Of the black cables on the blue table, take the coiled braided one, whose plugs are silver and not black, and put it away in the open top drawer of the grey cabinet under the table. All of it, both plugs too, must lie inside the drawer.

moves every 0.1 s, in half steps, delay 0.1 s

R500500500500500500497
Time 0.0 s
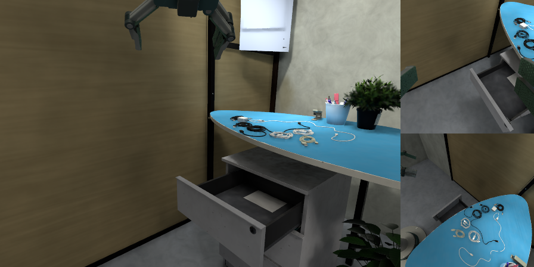C516 R485489392484556581598503518164e574326284

R505504512
R510508527498502498492
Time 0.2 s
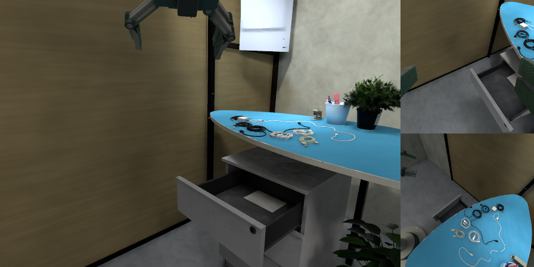C516 R485489393484556581598503518164e573326284

R520514551496504496500
R527518572496504496488
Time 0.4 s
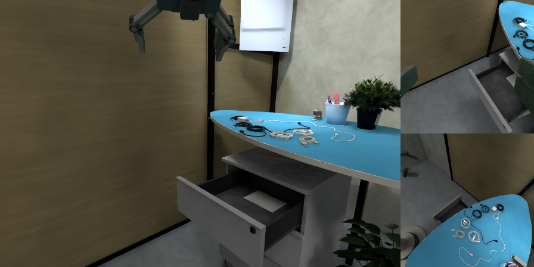C516 R487491398485557581599502516156e572327286

R533522588496506496500
R537524594494506494494
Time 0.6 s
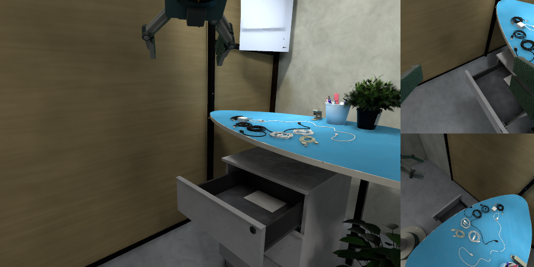C516 R491494408487559580599501515151e569328291

R537524596494506494500
R537524596496508494495
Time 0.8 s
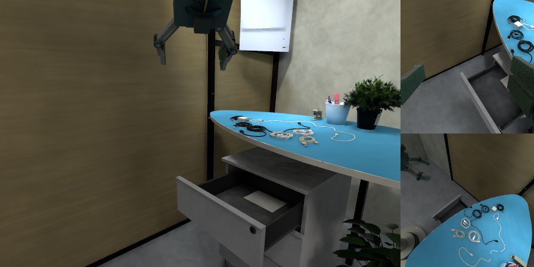C516 R495496419489562578599500514145e567329297

R537524594496508494500
R537526596496508494495
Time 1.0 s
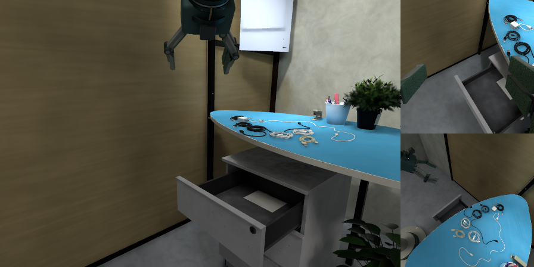C516 R499499430492564577599499511139e564331304

R537526596496508494500
R537526598494508494494
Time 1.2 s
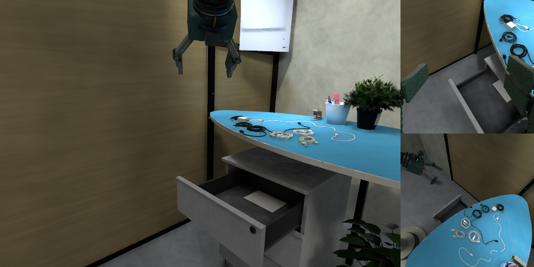C516 R503502441495565575600497509134e562333311

R537524596494508496500
R537524596496506496495
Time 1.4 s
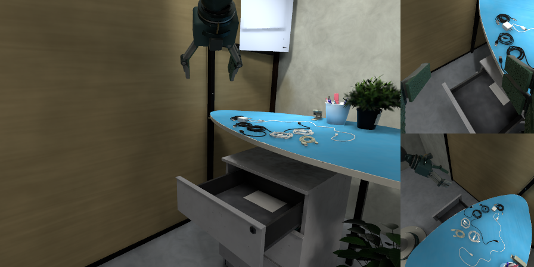C516 R507505451497568574600497507128e561335318

R537524596496506494500
R537524598494506494494
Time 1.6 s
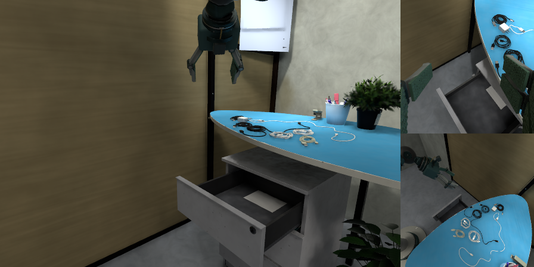C516 R511508462500569572600495505123e560338325

R535524598494508496500
R537526596496508496495
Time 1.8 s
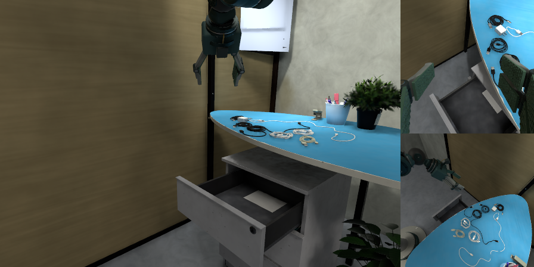C516 R515511473502572570600494503117e560341333

R535526596496506496500
R537526598496506496495
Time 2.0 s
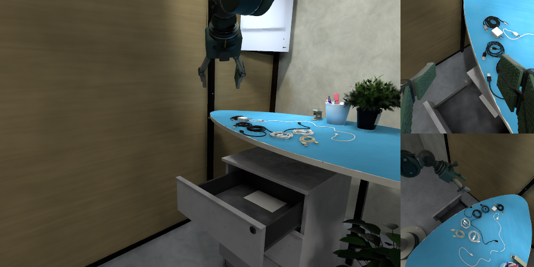C516 R519514484504573568600493501111e560345340

R537526596496506496500
R535528596494504496495
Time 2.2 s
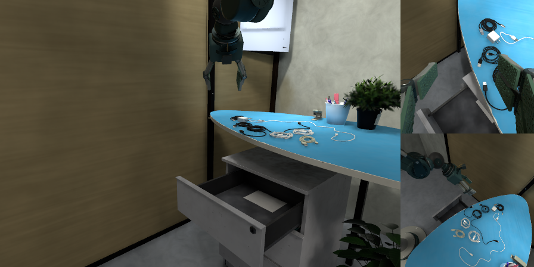C516 R523516495507575566600492499106e560349347

R535530596494504496500
R535530596496506498496
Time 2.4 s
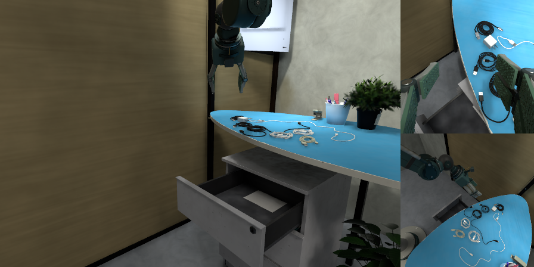C516 R527520505508577563600491498101e560354355

R537532594496506498500
R535534594496504498497
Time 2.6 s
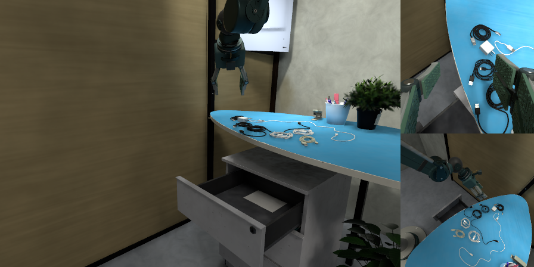C516 R531523516510578561599490496097e560360362

R535536594496504498500
R535538592496504498500
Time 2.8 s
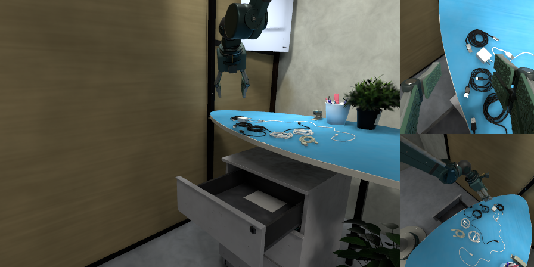C516 R535528526511580559599490495094e561366370

R533542590496504498500
R533546590498504498496
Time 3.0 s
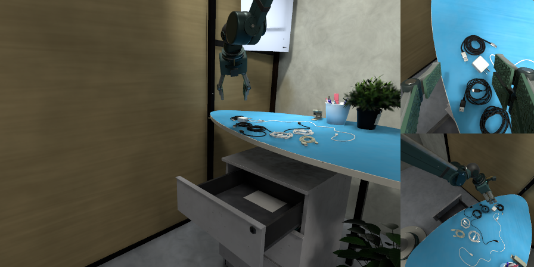C516 R539532536513581557599489494094e562373377

R532546586498504498500
R528546578498502498500
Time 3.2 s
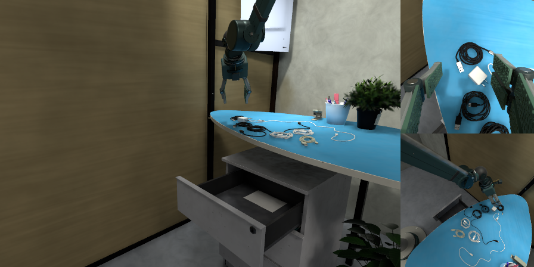C516 R542537546514582555599488492090e563381384

R521538563500502500500
R515528543500502500500
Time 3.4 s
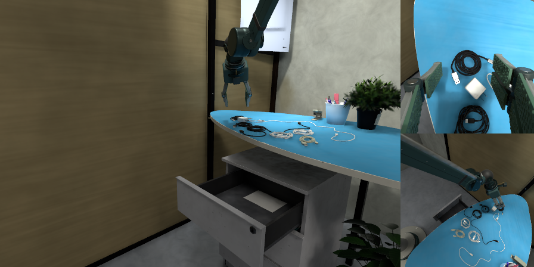C516 R545542554515583554599488492090e563387390

R506516522
R501508508
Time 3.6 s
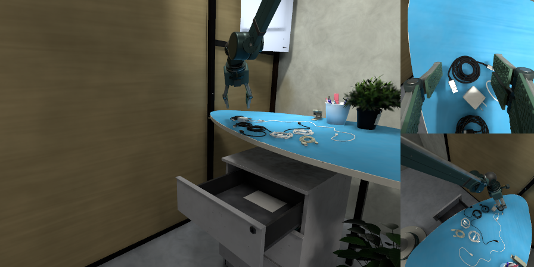C516 R546544557515583553599488491090e564390392

hold
hold
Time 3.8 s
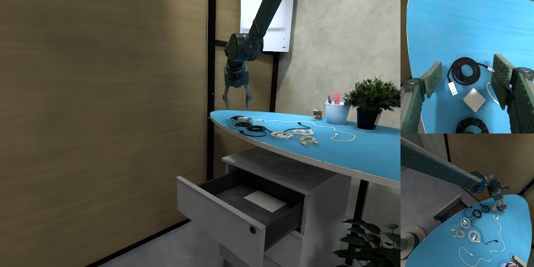C516 R546544557515583554599488491090e564390392

hold
hold
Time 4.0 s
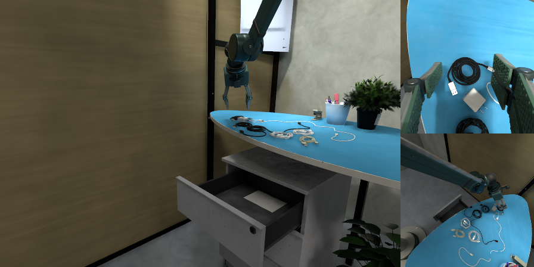C516 R546544557515583554599488491090e564390392

R502514506
R503530514
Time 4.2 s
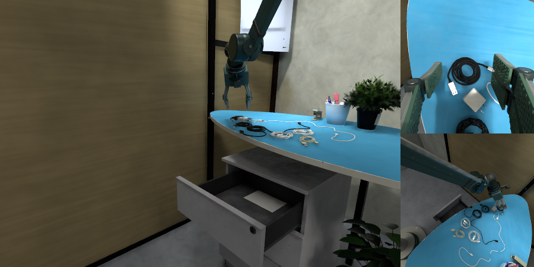C516 R546545557515583554599488491090e564391393

R503542518
R505542516
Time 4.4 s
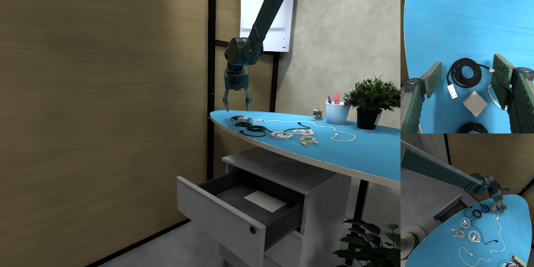C516 R546550559515583554599488491090e563395395

R505538514
R503532510
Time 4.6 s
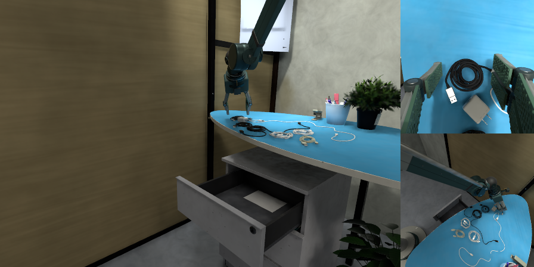C516 R547555561515583554599488491090e563399397

R502526506
R502524506500500500470
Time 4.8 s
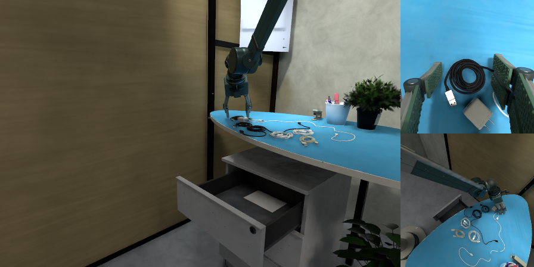C516 R547558561515583554599488491090e563401399

R500514502
R502508500500500498460
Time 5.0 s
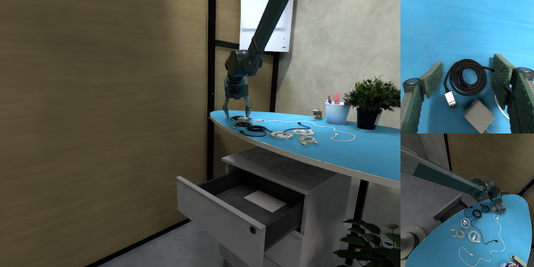C516 R547558562514583555599489491090e563402399

R502508502498498496460
R500506502498494494460
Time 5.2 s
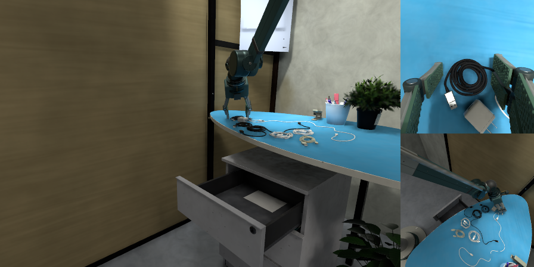C516 R546558561514583555599489492078e563402399

R504508502497492492460
R494510504498492494490
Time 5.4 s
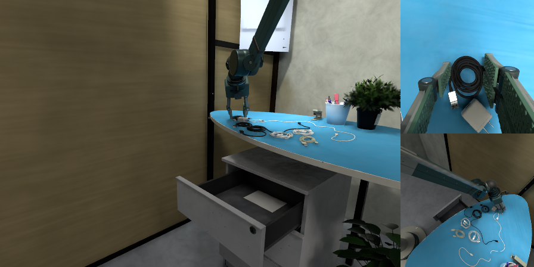C516 R548558561515583554599485495052e563402399

R494510504500494496490
R496508502500496498490
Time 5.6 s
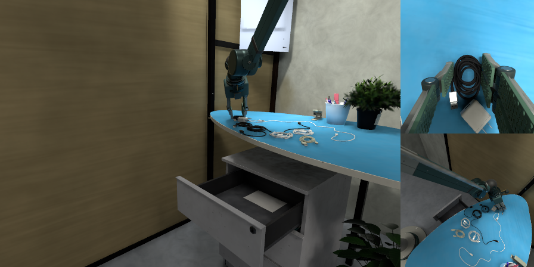C516 R547558561515583554599483497043e563402399

R498508502500498500490
R496508502500498502490
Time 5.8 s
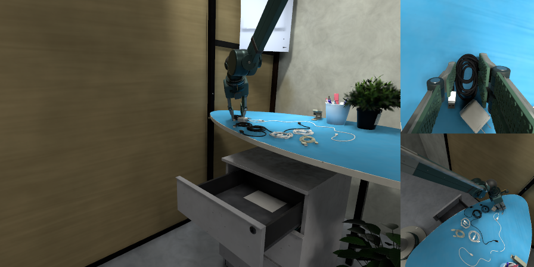C516 R547558561516583554598483498046e563402399

hold
hold
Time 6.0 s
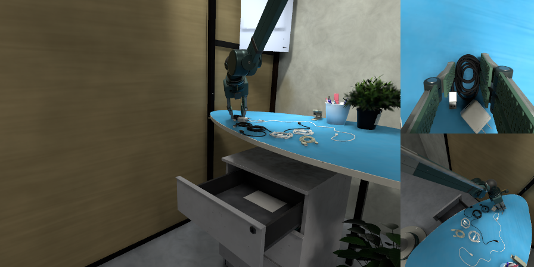C516 R547558561516583554598483498034e563402399

hold
R496508502
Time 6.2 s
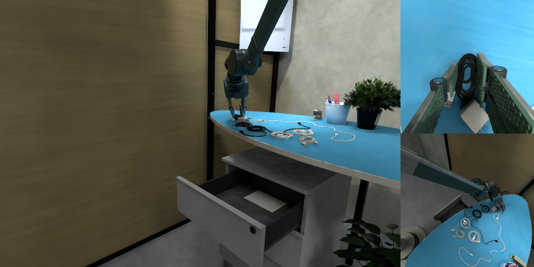C516 R547558561516583554598482499033e563402399

R496496502502500502497
R496482502
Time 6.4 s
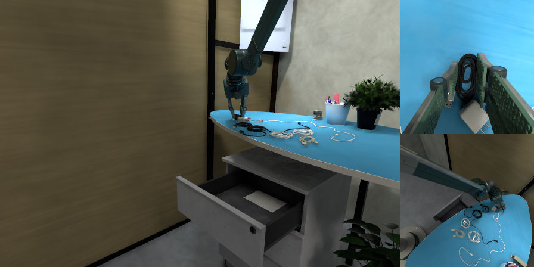C516 R547557562516583554598482499031e563401399

R498464500
R500452500500500502500
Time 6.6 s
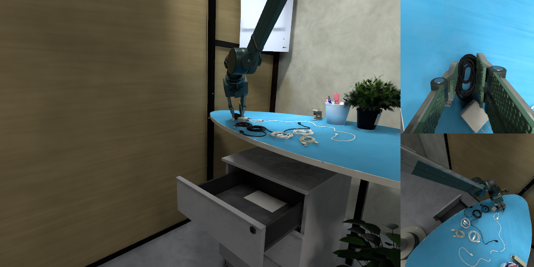C516 R547554562515582554598483498031e563399397

R500446500
R502444500
